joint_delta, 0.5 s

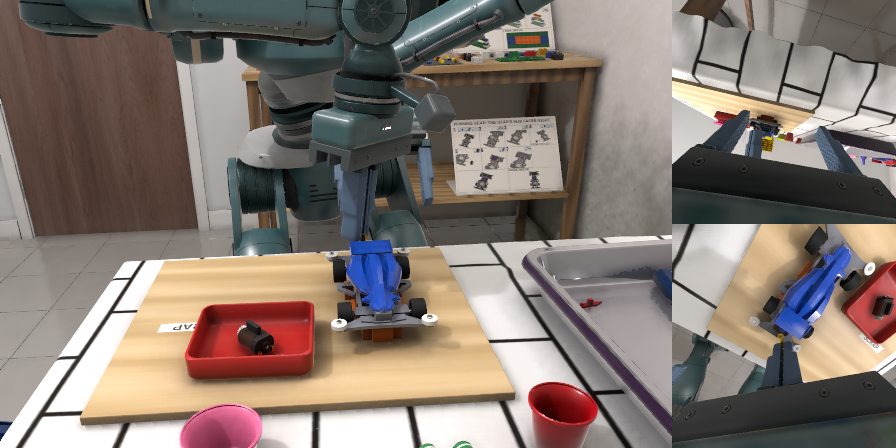R joints 94 23 -97 93 -88 90 31, 462 -84 64, -2 -11 -99, 63 -78 7, 2. L joints 100 6 -118 133 -145 89 -54, 362 -17 57, 73 -18 -66, 22 98 -2, 92. Torso joints 260. Base. Camera 982 -233 283, -90 22 -37, 25 97 -3

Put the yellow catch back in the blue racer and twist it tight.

R495499500486500496495498 B500500500
